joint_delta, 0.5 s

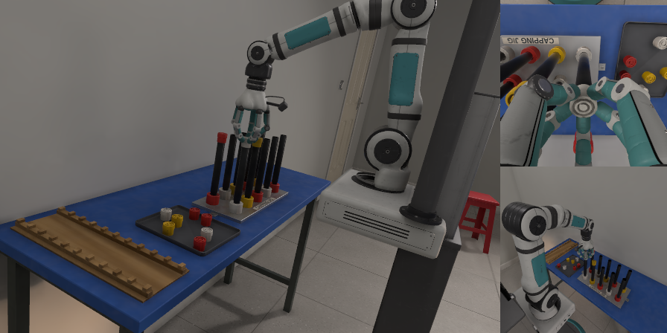R joints -8 -1 121 0 61 -28, 460 53 260, 0 0 -100, 81 58 0, 25, tips 0 -20 145, 19 -6 145, 12 16 146, -12 16 146, -20 -6 146. Torso joints 606. Base. Camera -24 1056 475, 40 -88 -26, -88 -45 17

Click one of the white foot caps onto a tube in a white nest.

R501518516500467499485t500527481i462512468m477467468r523466467l539512467 B500500500
